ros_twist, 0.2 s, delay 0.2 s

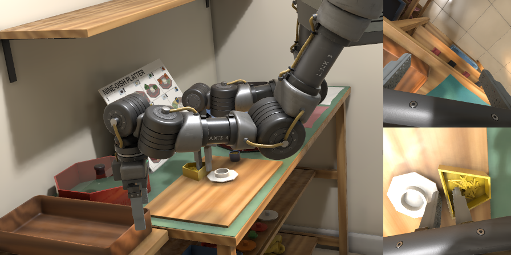R 406 -278 39, 0 0 -100, 88 -48 0, 19. L 545 218 156, 0 0 -100, 0 100 0, 110. Base. Camera 412 1339 695, 1 -95 -31, -99 2 -10

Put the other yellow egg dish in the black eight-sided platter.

right_twist: {linear: {x: 0.001, y: 0.000, z: 0.004}, angular: {x: 0.00, y: 0.00, z: 0.00}}
right_gripper: {position: 0.000}
left_twist: {linear: {x: 0.000, y: 0.000, z: 0.000}, angular: {x: 0.00, y: 0.00, z: 0.00}}
left_gripper: {position: 0.110}
cmd_vel: {linear: {x: 0.000, y: 0.000}, angular: {z: 0.00}}
